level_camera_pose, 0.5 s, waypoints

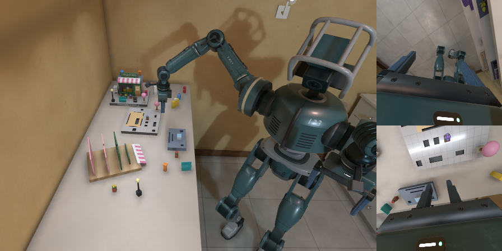R -87 715 1087, 0 100 -1, -3 1 100, 36. L 434 513 394, 0 100 0, -73 0 69, 110. Base. Camera 1624, 5 60 80, 100 -7 0
R478679522500600499497501600036 L608628348500600500427500569110 B500500500

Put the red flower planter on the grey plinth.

R495685477501600499494501600036
